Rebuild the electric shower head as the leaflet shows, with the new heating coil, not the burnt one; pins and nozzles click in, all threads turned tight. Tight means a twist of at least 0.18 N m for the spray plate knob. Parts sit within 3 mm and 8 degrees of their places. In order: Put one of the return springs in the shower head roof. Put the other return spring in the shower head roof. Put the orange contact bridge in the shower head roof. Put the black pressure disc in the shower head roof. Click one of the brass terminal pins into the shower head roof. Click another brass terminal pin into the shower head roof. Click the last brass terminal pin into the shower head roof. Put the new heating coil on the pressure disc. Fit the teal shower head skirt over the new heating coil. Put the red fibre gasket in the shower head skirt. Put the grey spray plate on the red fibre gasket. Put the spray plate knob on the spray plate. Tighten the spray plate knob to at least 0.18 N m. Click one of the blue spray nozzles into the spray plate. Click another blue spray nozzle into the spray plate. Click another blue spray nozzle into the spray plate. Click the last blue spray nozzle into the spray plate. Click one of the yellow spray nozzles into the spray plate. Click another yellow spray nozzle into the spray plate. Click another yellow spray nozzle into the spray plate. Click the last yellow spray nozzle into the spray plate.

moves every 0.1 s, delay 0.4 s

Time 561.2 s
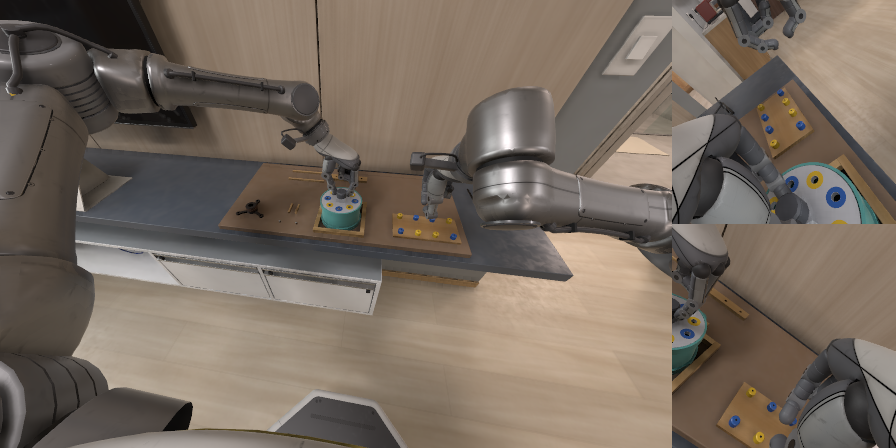C546 R548578338500600500514500599003t517537622i518565624m507547580r489543571e627557297 L504591370498600500403498523009t516467634i516432635m507451568r489454560e409521331 E509545

L499499498500527501500t502469487
L499499499500526501500t502469487
L499499499500518501500t502469487
Lt502469487
Lt502469487
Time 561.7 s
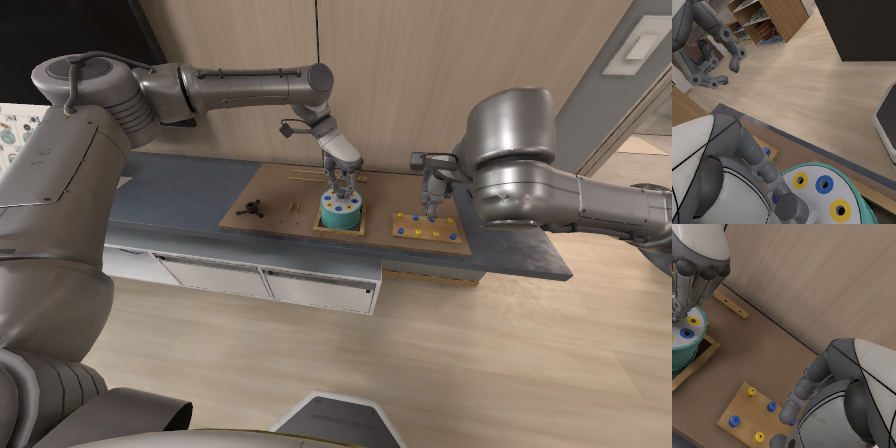C546 R548578338500600500514500599003t517537622i518565624m507547580r489543571e627557298 L503591369499600501420499560009t516466634i516432635m507451568r489454560e416527335 E509545

Lt502469487
Lt501475491i505529488
Lt500490497i502512497
Lt500501500i499500500
Li498500500
Li500500499
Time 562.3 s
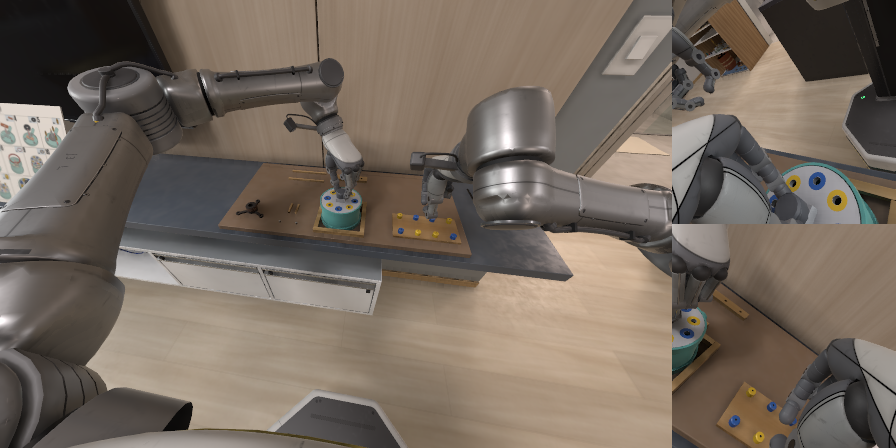C546 R548578338500600500514500599003t517537622i518565624m507547580r489543571e627557298 L503591369499600501434499575009t516466634i516432635m507451568r489454560e422530338 E509545

Lt500500499i500500499
Lt500501499i500498499
Lt499505500i500495500m500500502r500501503
Lt499505500m500502507r500502506
Li500498500m500502508r500503507
Lt500501501m500501508r500502507
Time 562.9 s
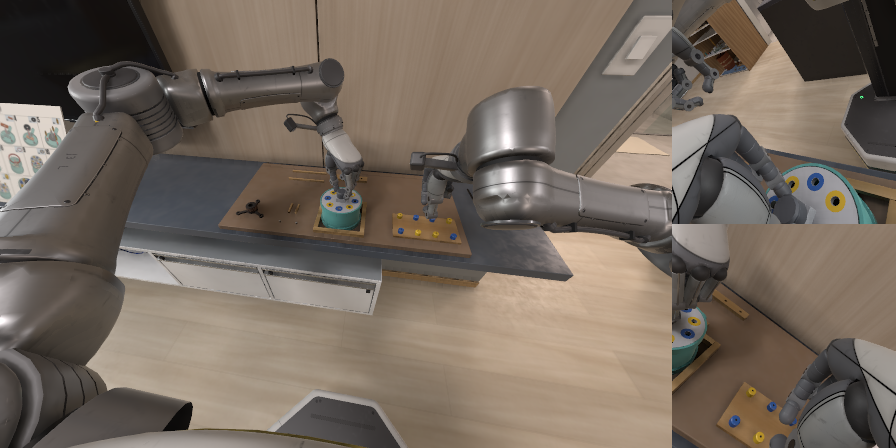C546 R548578338500600500514500599003t517537622i518565624m507547580r489543571e627557298 L503591369499600501434498575014t515469634i516429635m507451568r489454560e422530338 E509545

Lm500501504
Rt499497503i499504504 Lm500500502r500500503
Rt497485510i498518511 Lm500500502
Rt493468513i497535512
Rt493462507i499538505 Lm500499502
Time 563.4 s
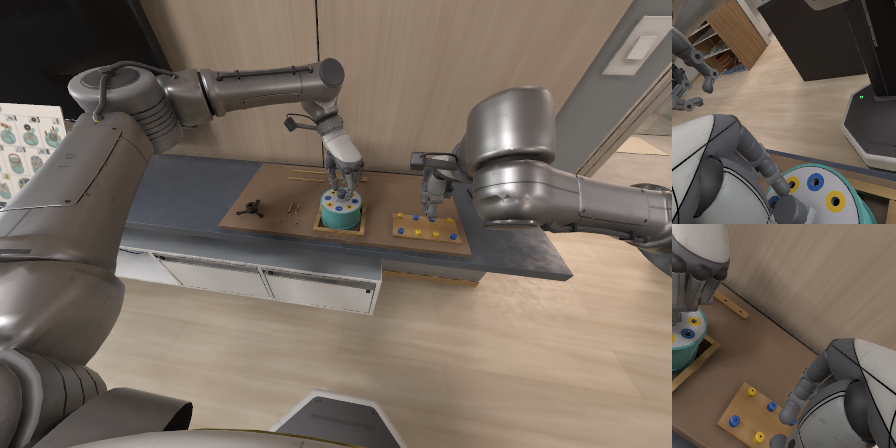C546 R548578338500600500514500599003t517537622i518565624m507547580r489543571e627557298 L503591369498600501434498575020t514475634i516424635m507453576r489457568e422530338 E509545

Rt495470500i501526498 Lr500500501
hold
Rt499492499
hold
Rt501503500i500499500
